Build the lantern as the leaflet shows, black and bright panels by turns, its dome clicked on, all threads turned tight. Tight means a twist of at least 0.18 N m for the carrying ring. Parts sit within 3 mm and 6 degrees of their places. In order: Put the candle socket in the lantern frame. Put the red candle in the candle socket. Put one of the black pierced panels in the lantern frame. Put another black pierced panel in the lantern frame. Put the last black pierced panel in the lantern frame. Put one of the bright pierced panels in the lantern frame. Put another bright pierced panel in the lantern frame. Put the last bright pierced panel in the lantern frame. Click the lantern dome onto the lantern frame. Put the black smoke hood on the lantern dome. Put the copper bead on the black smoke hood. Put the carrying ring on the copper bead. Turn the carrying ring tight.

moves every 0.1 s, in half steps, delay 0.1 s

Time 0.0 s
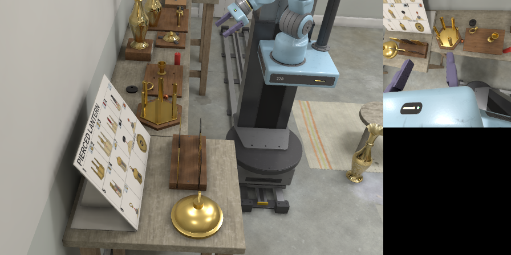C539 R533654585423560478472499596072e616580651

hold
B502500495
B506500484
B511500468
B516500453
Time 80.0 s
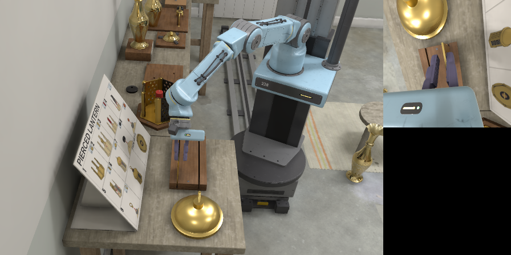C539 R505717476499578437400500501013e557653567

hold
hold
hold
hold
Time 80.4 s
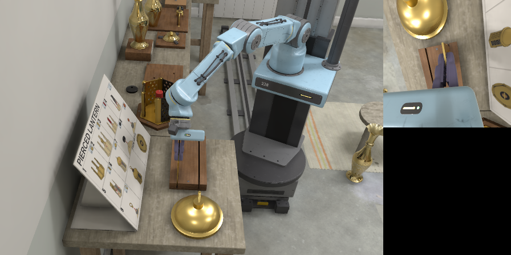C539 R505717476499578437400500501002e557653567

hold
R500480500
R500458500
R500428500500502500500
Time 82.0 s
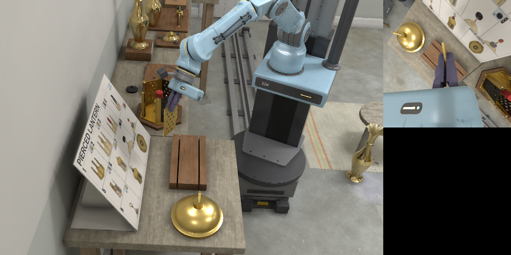C539 R495684497462578450421500561002e575621573

R478480556500538500500
R478482556500538500500
R480482556502538500500
R477480558502538500500
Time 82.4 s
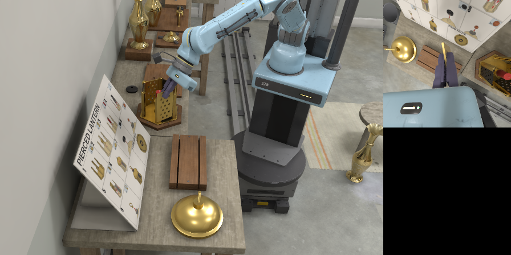C539 R490679510449578463442500581002e582618571

R478482556500538500500
R480482556500538500500
R480480556502538502500e511506489
R480482556502538502500e507508491
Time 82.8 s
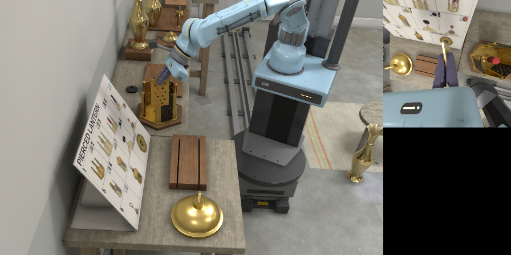C539 R485675522441578479467500595002e587619568

R479482558500538500500e503512488
R481480558500538500500
R480480556500536500500
R480482556500538500500
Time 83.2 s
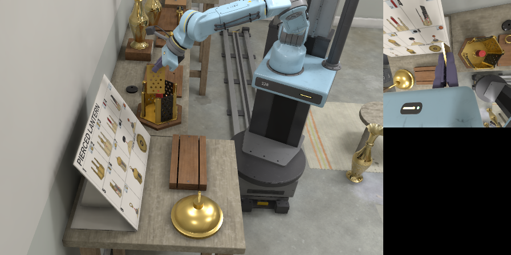C539 R481671535437578497496500600002e588621566

R479482558500538500500
R482486556502538500500
R484498551502538500500
R490532537500536500500
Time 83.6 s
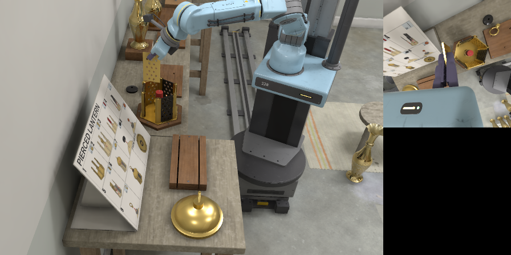C539 R476667549440578518528499596002e584626564

R495564524500534500500
R499572512500526500500
R500564504500518500500
R502540502
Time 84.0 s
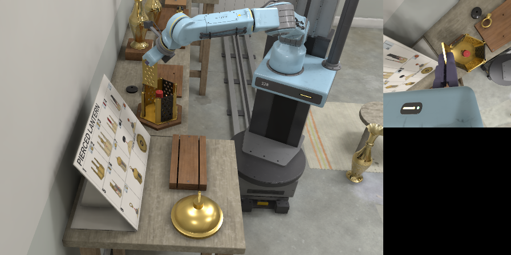C539 R475679553445578530547500588002e581634560

R500522500500502500500
R500508498
R500504498
hold
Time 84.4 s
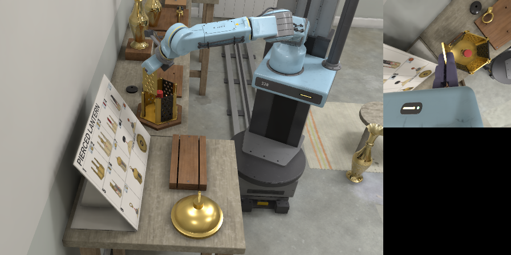C539 R475685553446578532551500586002e581638558

hold
R500500500
hold
R500502500
R500508500
R502516500
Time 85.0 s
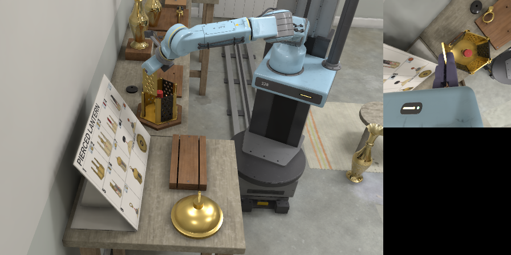C539 R475686553446578532551500586002e581639558

R502520498
R500520498
R500528500e500506498
R500538502
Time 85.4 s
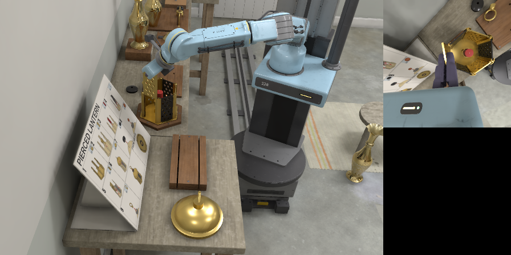C539 R475689553446578532551500586002e581640557

R500552500
R500564498
R500568498
R500568500
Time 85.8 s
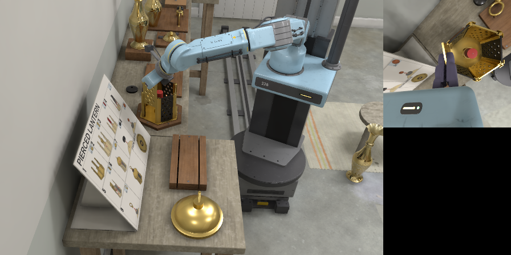C539 R475701553446578532551500586002e580645555

R500558500
R500544498
R500530498500500502500
R500522498
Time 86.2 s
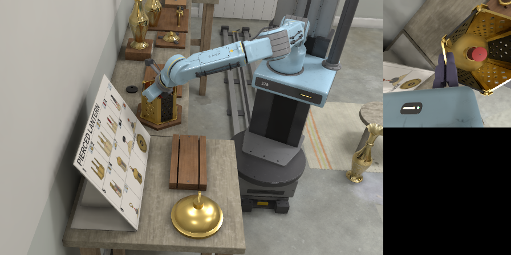C539 R475713553446578532551500586002e579652553

R500510498
R500506498
hold
hold
R500506498500500500510
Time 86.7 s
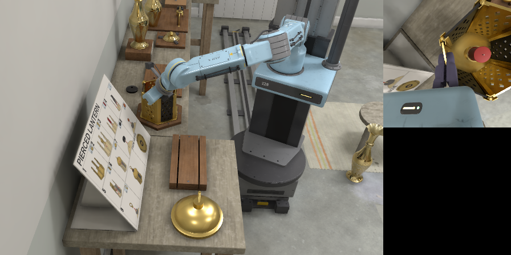C539 R475716553446578532550500586002e580654553

hold
R498504498
hold
R500492500
